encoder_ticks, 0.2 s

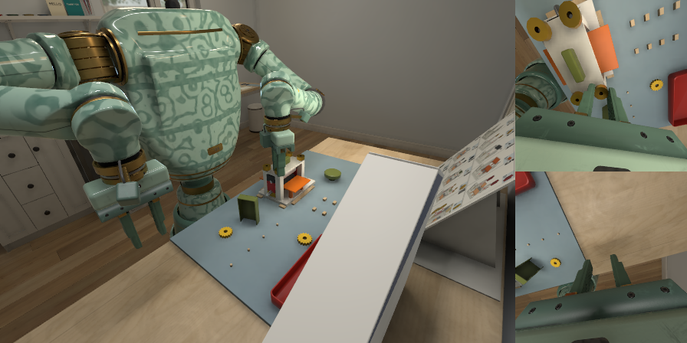R joints 105 74 -111 128 111 -93 86, 366 -326 159, 0 0 -100, -9 -100 0, 34. L joints 57 18 -66 115 115 -145 -163, 369 44 122, 0 0 -100, 84 -53 0, 23. Torso joints 328. Base. Camera 739 -423 450, -61 63 -49, 74 67 -7
3242,2894,784,3500,3313,989,3030,34,2698,2254,1292,3353,3351,400,197,23,328,0,0,2048

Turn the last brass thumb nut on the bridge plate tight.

3242,2894,784,3500,3313,989,3029,34,2693,2253,1297,3354,3348,402,191,0,328,0,0,2048
